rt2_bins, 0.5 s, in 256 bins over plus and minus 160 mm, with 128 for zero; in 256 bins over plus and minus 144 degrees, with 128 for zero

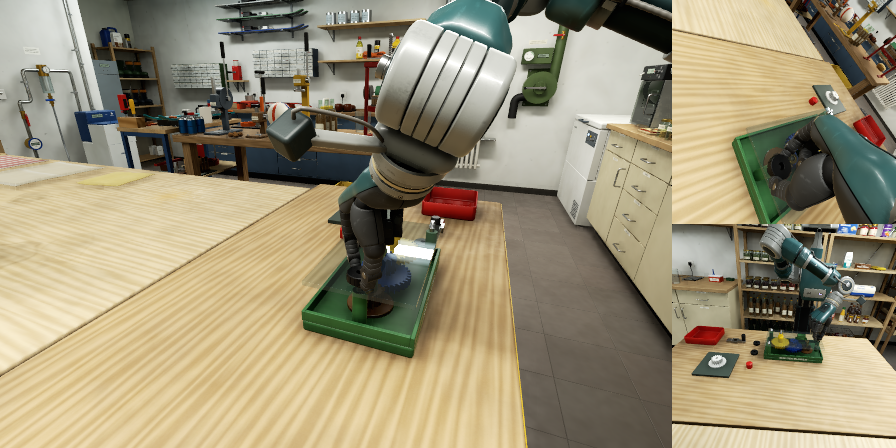R 489 -2 90, -1 0 -100, 62 -78 0, 11, tips 15 30 124, 15 68 125, 6 44 68, -10 41 60, -21 40 54. Base. Camera 383 331 290, 35 -86 -37, -93 -38 -1

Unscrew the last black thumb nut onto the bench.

0 129 128 128 128 128 184 255 128 128 128 128 129 129 128 128 125 128 129 127 128 129 126 128 128 128
